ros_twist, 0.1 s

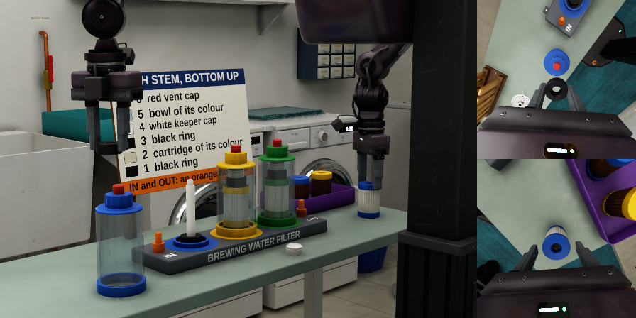R 379 -433 870, -1 0 -100, 89 -46 0, 76. L 338 351 1047, 0 0 -100, -89 -46 0, 42. Base. Camera -693 1011 1218, 72 -67 -16, -68 -73 0

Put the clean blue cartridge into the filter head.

right_twist: {linear: {x: 0.000, y: 0.002, z: -0.055}, angular: {x: 0.00, y: 0.00, z: 0.00}}
right_gripper: {position: 0.076}
left_twist: {linear: {x: 0.000, y: 0.000, z: 0.000}, angular: {x: 0.00, y: 0.00, z: 0.00}}
left_gripper: {position: 0.032}
cmd_vel: {linear: {x: 0.000, y: 0.000}, angular: {z: 0.00}}
